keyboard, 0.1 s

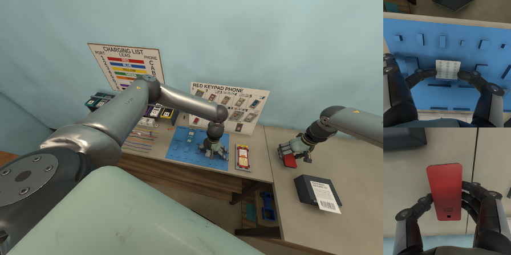R 519 624 318, 1 100 1, -98 0 22, 50, tips 0 -35 145, 23 33 146, 0 33 146, -23 33 146. L 106 672 358, 0 100 0, -98 0 22, 37, tips 0 28 129, 23 -99 132, 0 -26 131, -23 -98 133. Base. Head 27 50. Camera 687, 0 77 64, 100 0 0

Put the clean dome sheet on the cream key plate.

R> x15 L> r5 x3 ring 0 0 1
